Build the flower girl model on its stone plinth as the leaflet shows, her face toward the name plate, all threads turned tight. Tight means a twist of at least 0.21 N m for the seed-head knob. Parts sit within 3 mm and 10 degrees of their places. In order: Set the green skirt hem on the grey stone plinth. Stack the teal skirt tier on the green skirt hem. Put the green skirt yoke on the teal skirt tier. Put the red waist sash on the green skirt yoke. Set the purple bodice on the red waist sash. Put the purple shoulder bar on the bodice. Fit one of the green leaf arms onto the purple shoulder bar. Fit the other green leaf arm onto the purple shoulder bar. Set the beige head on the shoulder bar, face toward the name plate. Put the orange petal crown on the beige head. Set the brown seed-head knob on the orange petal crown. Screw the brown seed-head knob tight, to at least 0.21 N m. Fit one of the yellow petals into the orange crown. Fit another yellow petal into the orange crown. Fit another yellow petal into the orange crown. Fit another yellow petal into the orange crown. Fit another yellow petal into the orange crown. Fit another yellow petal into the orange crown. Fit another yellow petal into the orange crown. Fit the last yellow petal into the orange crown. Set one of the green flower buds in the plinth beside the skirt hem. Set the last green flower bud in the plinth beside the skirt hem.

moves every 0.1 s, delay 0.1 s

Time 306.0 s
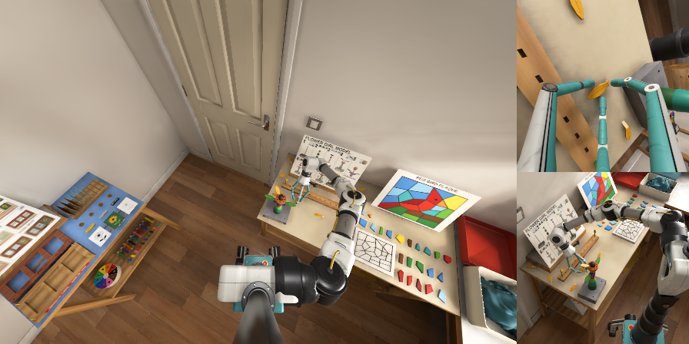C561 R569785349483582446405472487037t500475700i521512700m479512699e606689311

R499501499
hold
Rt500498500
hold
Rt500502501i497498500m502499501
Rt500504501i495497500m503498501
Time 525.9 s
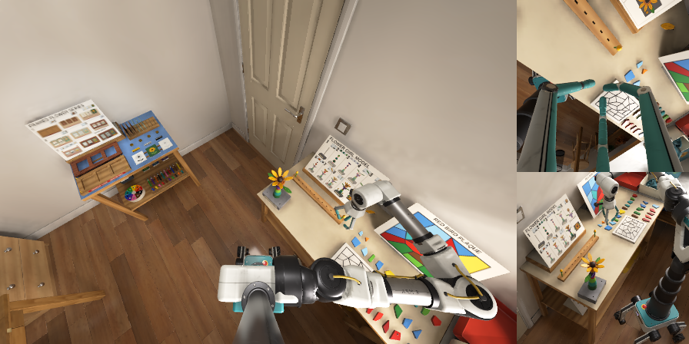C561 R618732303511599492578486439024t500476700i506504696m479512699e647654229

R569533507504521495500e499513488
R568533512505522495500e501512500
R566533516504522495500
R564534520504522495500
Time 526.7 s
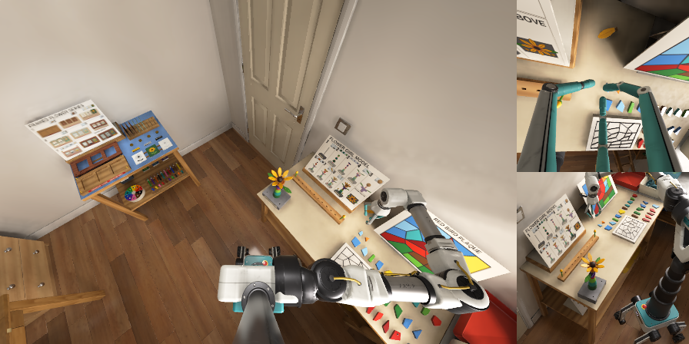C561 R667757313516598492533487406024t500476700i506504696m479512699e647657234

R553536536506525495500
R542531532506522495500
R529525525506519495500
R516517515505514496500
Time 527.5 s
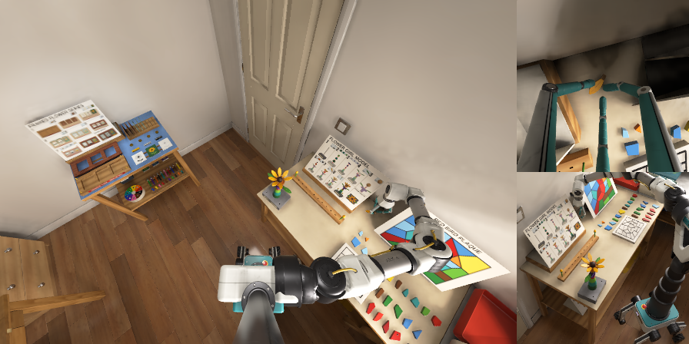C561 R691776329521598494489496401024t500476700i506504696m479512699e644664259

hold
R498498499
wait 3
R498497498
hold
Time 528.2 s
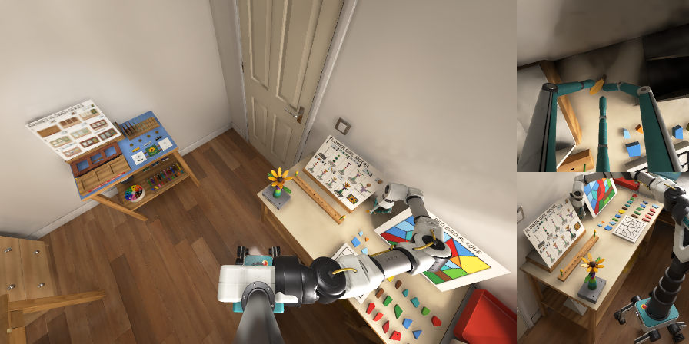C561 R691777329521598494489496401024t500476700i506504696m479512699e644664259

hold
hold
Rt500501500i515508503
hold
hold
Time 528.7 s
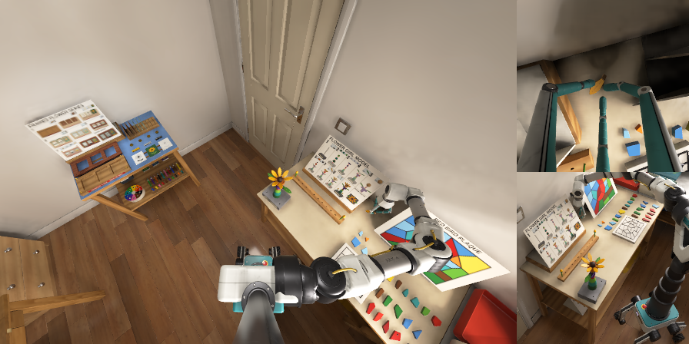C561 R691776329521598494489496401027t500476700i509506697m479512699e644664259

hold
hold
R499512499
R499525500
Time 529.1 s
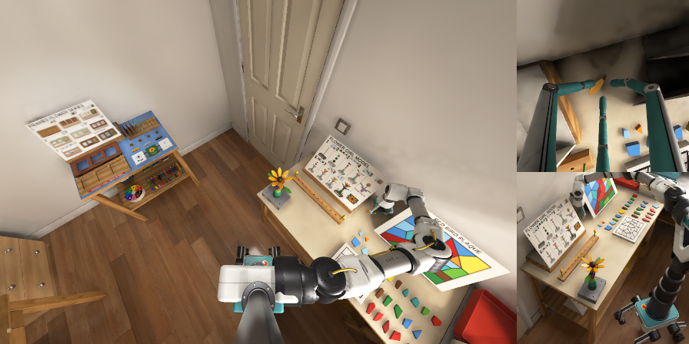C561 R691776329521598494489496401034t500477700i520512699m479512699e644664259

R499528500
R499521499
R499510498
R498503498
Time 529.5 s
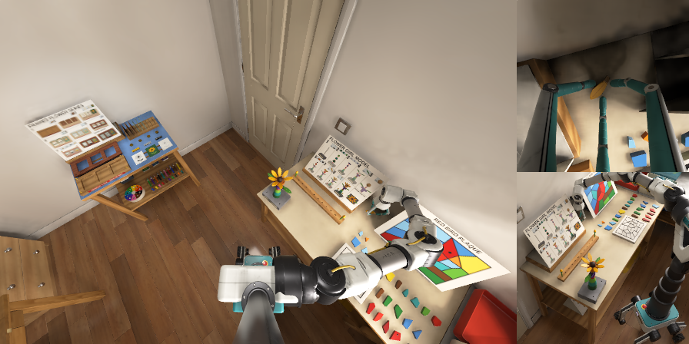C561 R692785329521598494489496401034t500477700i520512699m479512699e643668263

hold
hold
hold
Rt500503500i498499500m501499500
Rt500505500i496498500m503498500
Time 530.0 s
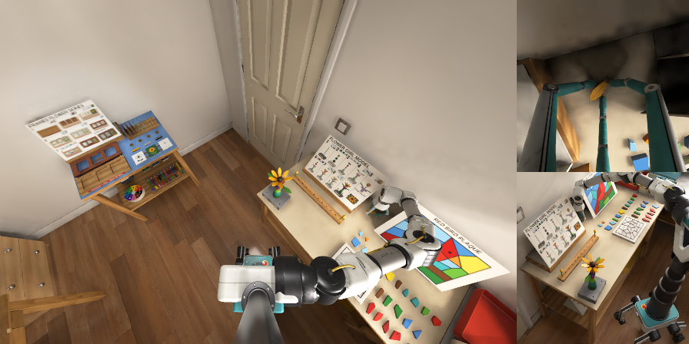C561 R692786329521598494489496401034t500477700i520512699m480512699e643669263

Rt500505500
Rt500505500i496498500m503498500
Rt500501500i497498500m503498500
Rt500503499i498498499
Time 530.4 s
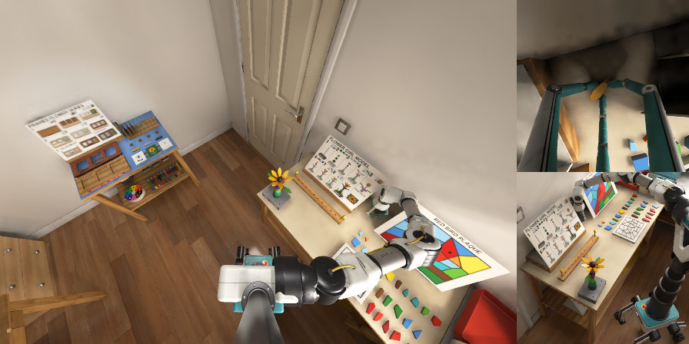C561 R692787329521598494489496401025t500482700i516510699m482511699e643669263

Rt500507497i494496497m507495497
Rt500508497i494496498m507495497
Rt500508498m507493498
Ri498496499
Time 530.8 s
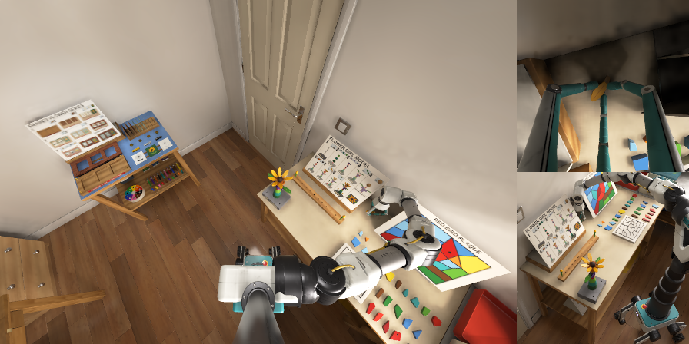C561 R692787329521598494489496401020t500483699i511509698m486511698e643669263

Rt500506499i501496500m500494499
Rt500505499i503496501m498495500
hold
Rt500507498i502497500
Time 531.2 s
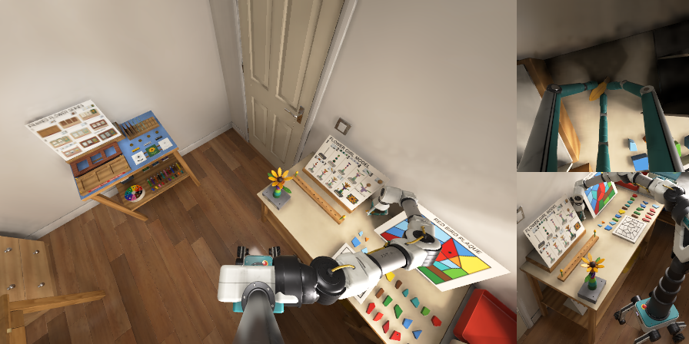C561 R692786329521598494489496401020t500482700i512508699m486509699e643669263

hold
hold
R498493498
R496488494
R488482480
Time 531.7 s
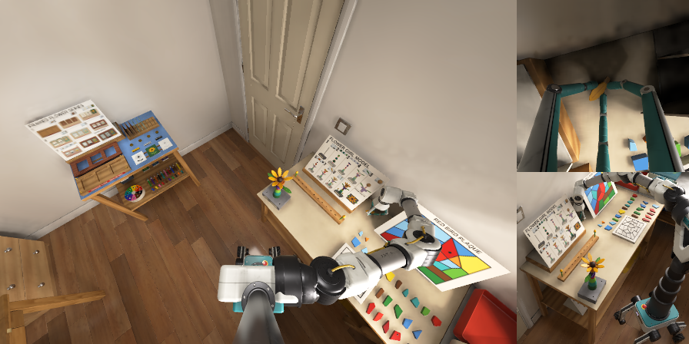C561 R691786329521598494489496401020t500482700i513508699m486509699e643668263

R478478465501500500500
R469476457
R463477455502500500500
R457479459t500508498i500495499m500495499
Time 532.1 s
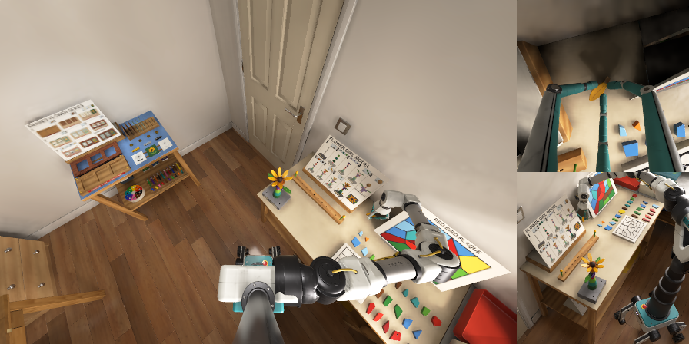C561 R685780320522598495489497401020t500482700i513508699m486509699e646662249

R454481462501500501500t500509497i500494499m501494498
R450483468
R447485472500500501500e498496466
R444487479t500508498e498501474
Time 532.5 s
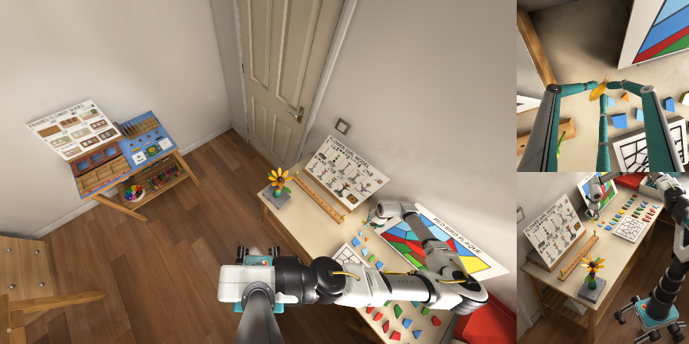C561 R670773307522598497489500401020t500482699i512508698m487509698e646656232

R442489485501500501500t500507498i501496500m499495500
R440493492t500508498i500495500m500494500
R439497498t500506498i502497500m499496500
R440503505501500500500
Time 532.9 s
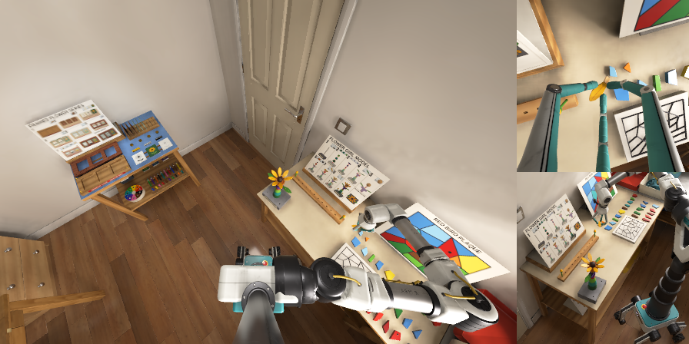C561 R650769301522598499489501401020t500482699i513508699m486509699e646656224

R442508510
R446518515t500507498
R452526517501500501500
R465531514
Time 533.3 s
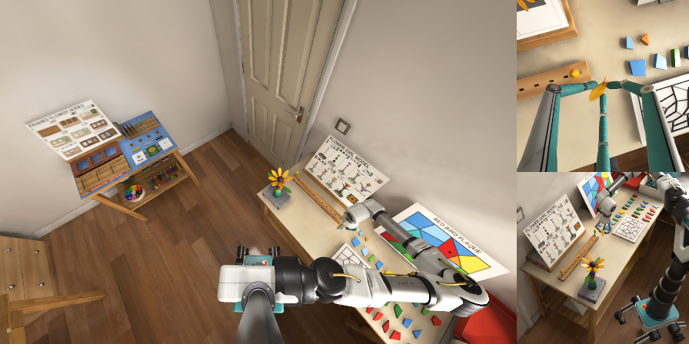C561 R630772304522598500489502401020t500482699i513508699m486509699e647658234

R477531509
R489525504
R495517501
R498508499
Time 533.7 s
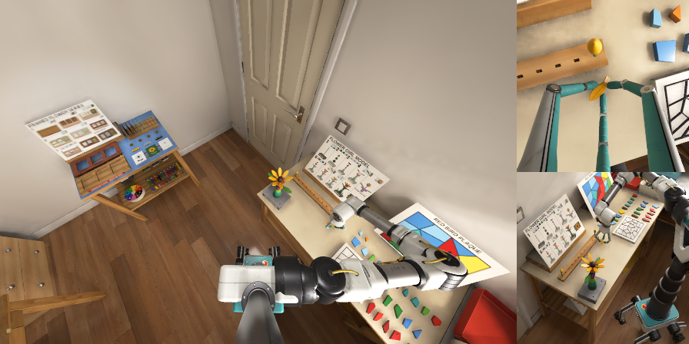C561 R620783308521598500489503401020t500482699i513508699m486509699e647662247

hold
hold
R499499499
hold
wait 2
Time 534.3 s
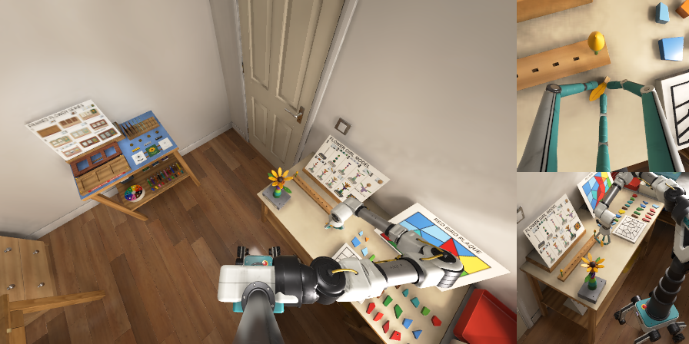C561 R620786308521598500489503401020t500482699i513508699m486509699e647663249

hold
R500499500
hold
hold
R499499499
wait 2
Rt500503499i500498500m499498500
Rt500499500i500500501m500500501
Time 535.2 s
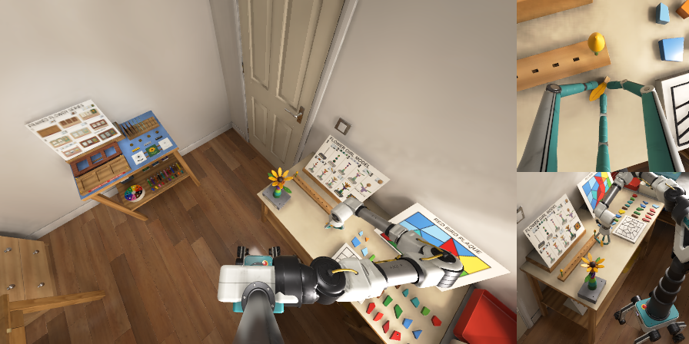C561 R620786308521598500489503401021t500482699i513508699m486509699e647663249

Ri501500500m499500500
Rt500499500i502501500m499501500
Rt500498500i503501500m498501500
Rt500497500i503501500m497501500
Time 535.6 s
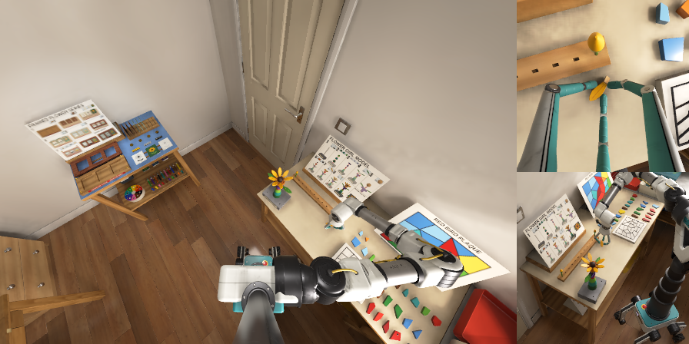C561 R620786308521598500489503401024t500480699i514509699m485510699e647663249

Rt500496500i506503500m495502500
hold
Ri504502500m497501500
hold
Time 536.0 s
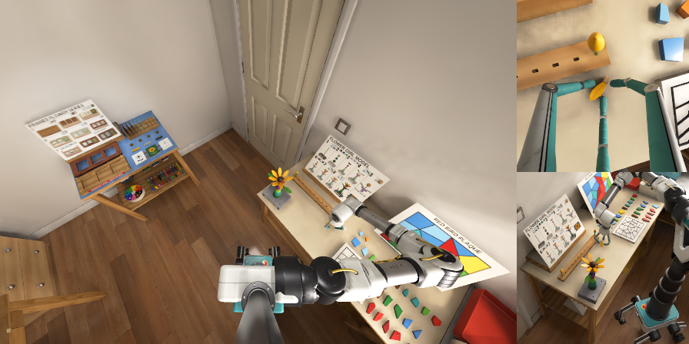C561 R620786308521598500489503401035t500476699i520512699m480512699e647663249

Rm499500500
hold
R499494499500499499500
R498487499499498498500
R494481504495493493500
R488477511487486484500
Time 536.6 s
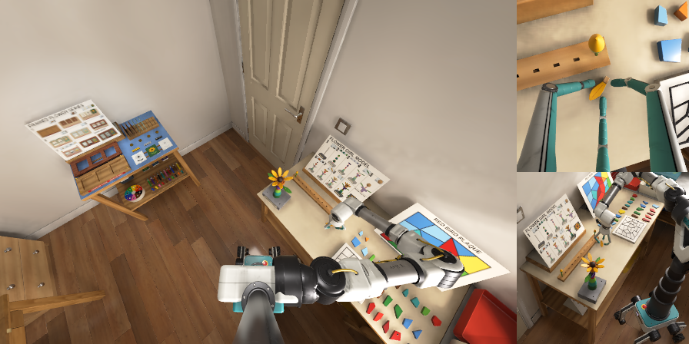C561 R620784308522598500490503400036t500476699i521512699m479512699e647662248

R484478518482481478500e485512571
R483483520481480477500e478513579
R487489515484484481500e477512565
R491495508488490487500
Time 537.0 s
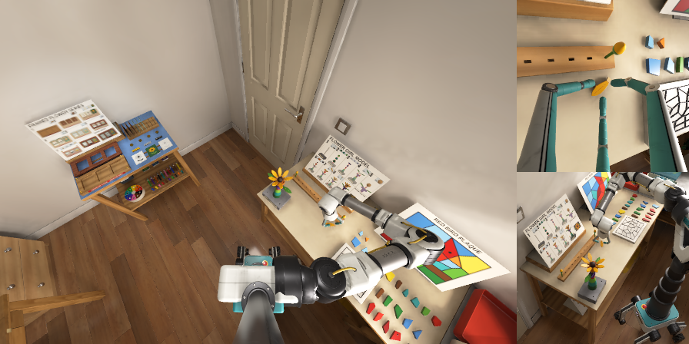C561 R617777312543590490509485402036t500475699i521512699m479512699e642666268

R495499503492495492500
hold
R499500499499499499500
hold
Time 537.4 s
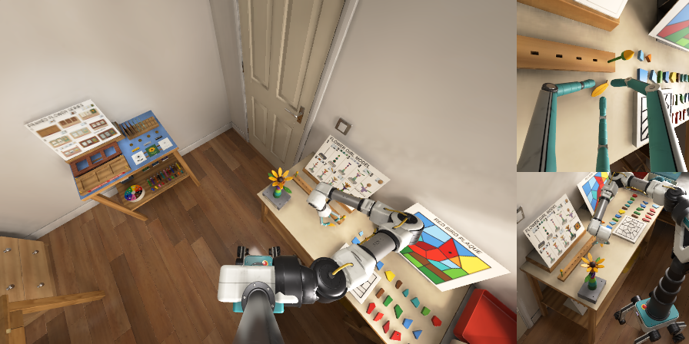C561 R617776314555582484515472405036t500476699i521512699m479512699e637669280

hold
hold
hold
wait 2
R501503496
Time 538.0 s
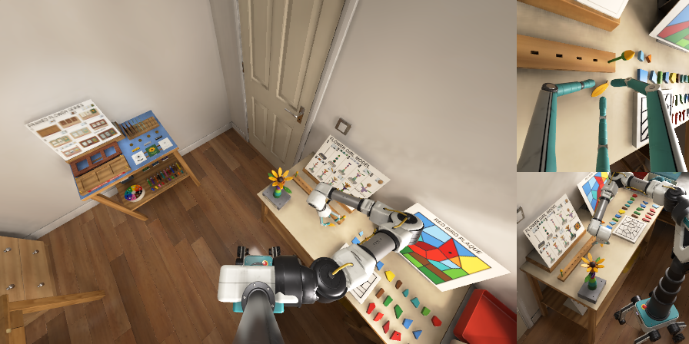C561 R617776314554582485516472405036t500476699i521512699m479512699e637669280

R504507492500501500500
R507513488
R508517486500502499500
R506517489
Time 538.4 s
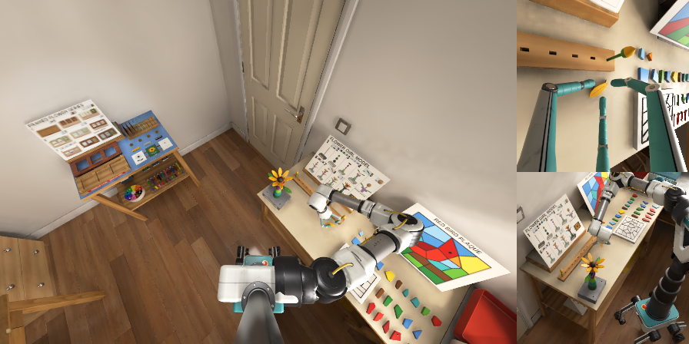C561 R618779312554582484515472405036t500476699i521512699m479512699e638670279

R503515493500501500500
R500511497
R499507499
R499504499
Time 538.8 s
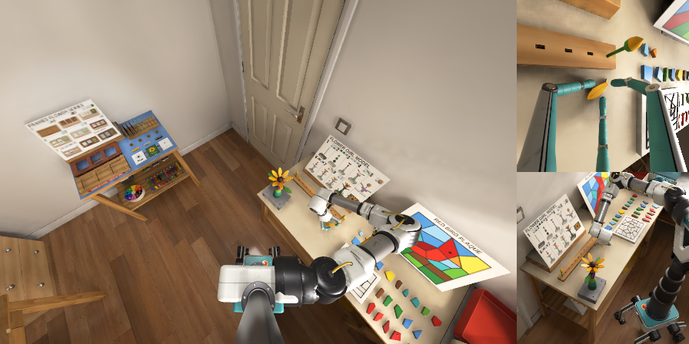C561 R620785309554582483513472405036t500476699i521512699m479512699e638672279

R499501499
Rt500499500
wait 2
Rt500504500i496498500m503498500
hold
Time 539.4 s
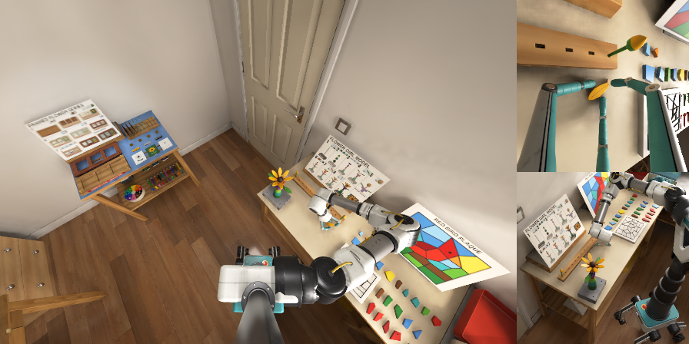C561 R620786310554582483513472405036t500476699i521512699m479512699e637672279

Ri496498500m503498500
Rt500504500i496498500m503498500
Ri496498500m503498500
Rt500503500i497498500m503498500
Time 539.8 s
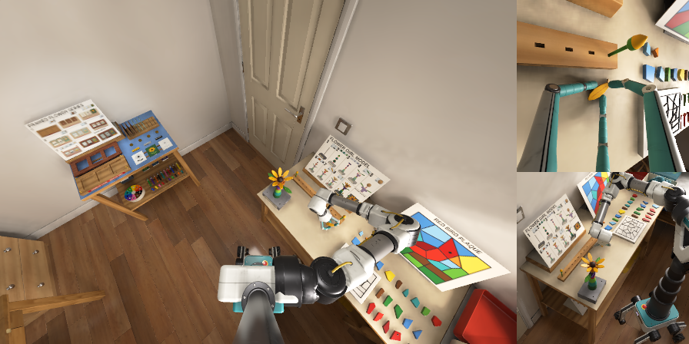C561 R620786309554582483513472405024t500482699i516509699m483510699e637672279

Ri497498499m504498499
Rt500505498i494496497m508495497
Rm507495497
Rt500507498i495497499m507493498
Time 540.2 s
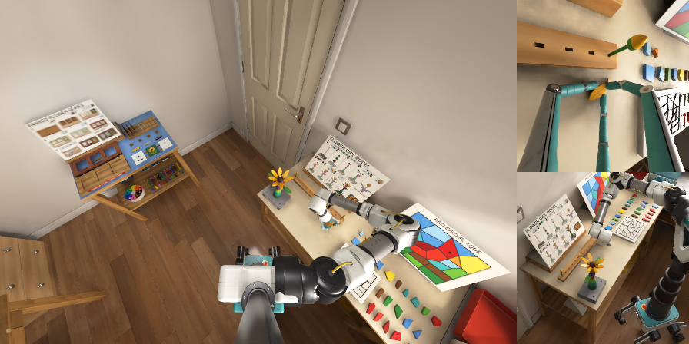C561 R620786309554582483513472405017t500483699i510506697m486510699e637672279

Rm505492498
hold
hold
Rt500504499m504494498
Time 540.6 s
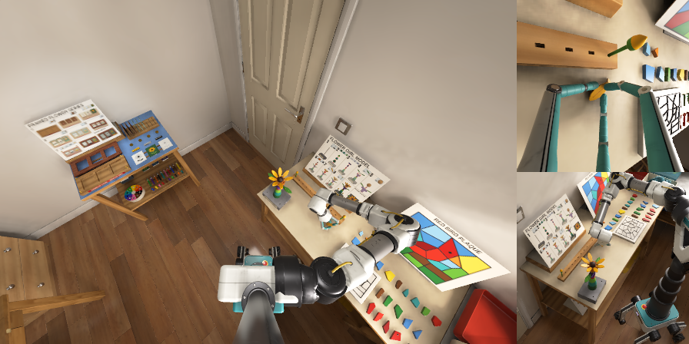C561 R620786309554582483513472405015t500484699i508505697m486510699e637672279

Rt500502500i499500500m502498500
Rt500499500i501500500m500501500
Ri502501500m499501500
Rt500498499m498501499
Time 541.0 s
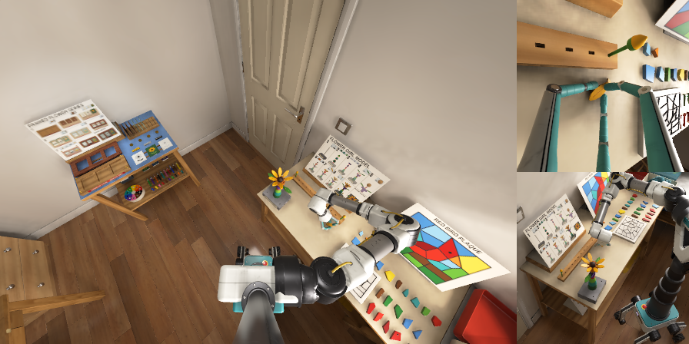C561 R620786309554582483513472405017t500482699i508505697m485511699e637672279

Rt500498500i503502500m498501500
Rt500494500i507504501m495502500
Rt500495501i509505502
Ri508505502m496500501
